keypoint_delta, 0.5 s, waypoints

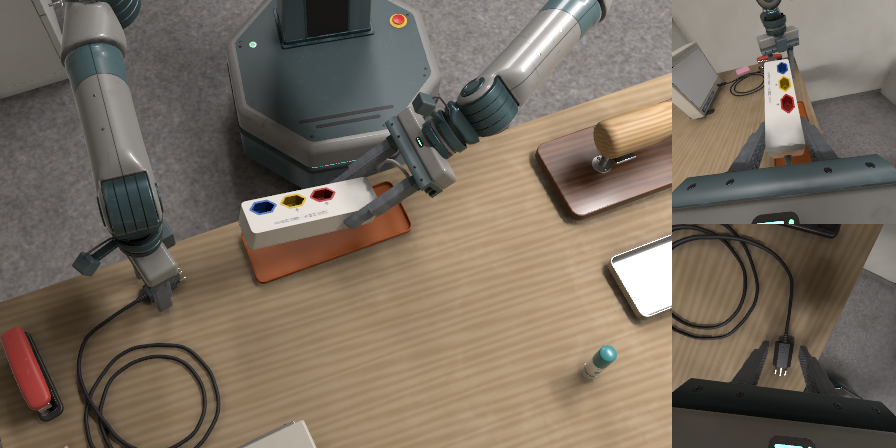R -286 1195 470, -8 100 -5, -58 0 82, 56. L 17 1113 577, -79 51 -35, -37 7 93, 58. Camera 2015, 0 90 44, 100 0 0

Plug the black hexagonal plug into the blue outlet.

R500506500501500500501500500 L501499500502499491495500510
